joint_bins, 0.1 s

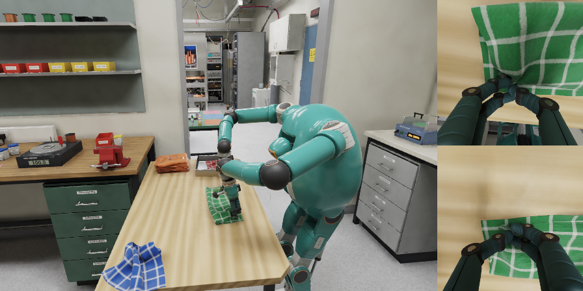R joints 80 51 -85 110 78 -73 -15, 395 -128 23, 0 0 -100, -5 100 0, 0, tips 0 -3 141, 12 9 145, -12 5 144. L joints 78 46 -80 101 -91 80 -17, 383 111 24, -20 -1 -98, 4 -100 0, 0, tips 0 5 142, 12 -7 145, -12 3 140. Torso joints 480. Base. Camera 584 1059 668, -13 -94 -32, -99 14 -2

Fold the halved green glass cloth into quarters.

128 128 128 128 128 128 128 0 128 116 134 128 138 132 128 137 132 128 129 128 129 128 128 127 0 128 140 135 128 118 133 128 118 133 128 128 128 128
